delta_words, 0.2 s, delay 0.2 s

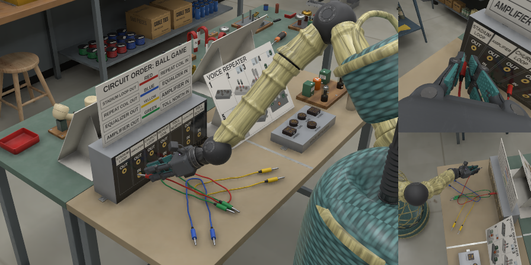R -145 988 1289, -83 50 23, 26 0 96, 13. Camera 1139, 0 55 84, 100 0 0

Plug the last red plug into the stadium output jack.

R left 13 up 13 near 10 tipaway 1 cw 17 tipleft 1 close 13
